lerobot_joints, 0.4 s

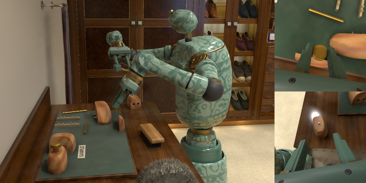R joints 93 22 -57 95 -98 92 -59, 473 45 188, -19 74 -64, 97 25 1, 50. L joints 57 79 -25 107 -136 97 -5, 539 474 114, 55 3 -83, 5 -100 0, 28. Torso joints 238. Base. Camera 599 1671 499, -12 -96 -27, -99 12 1
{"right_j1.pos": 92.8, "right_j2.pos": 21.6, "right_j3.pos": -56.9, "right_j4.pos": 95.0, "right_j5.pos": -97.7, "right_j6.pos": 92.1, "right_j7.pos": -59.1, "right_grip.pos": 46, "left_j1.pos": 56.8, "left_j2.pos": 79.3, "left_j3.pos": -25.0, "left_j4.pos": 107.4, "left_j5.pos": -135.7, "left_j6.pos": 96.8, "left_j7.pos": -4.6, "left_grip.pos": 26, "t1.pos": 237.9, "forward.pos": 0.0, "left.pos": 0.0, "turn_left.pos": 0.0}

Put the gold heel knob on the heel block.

{"right_j1.pos": 92.8, "right_j2.pos": 21.6, "right_j3.pos": -56.9, "right_j4.pos": 95.0, "right_j5.pos": -97.7, "right_j6.pos": 92.1, "right_j7.pos": -59.1, "right_grip.pos": 46, "left_j1.pos": 54.9, "left_j2.pos": 81.2, "left_j3.pos": -22.7, "left_j4.pos": 114.3, "left_j5.pos": -123.9, "left_j6.pos": 93.7, "left_j7.pos": -14.3, "left_grip.pos": 17, "t1.pos": 237.9, "forward.pos": 0.0, "left.pos": -0.1, "turn_left.pos": 0.0}
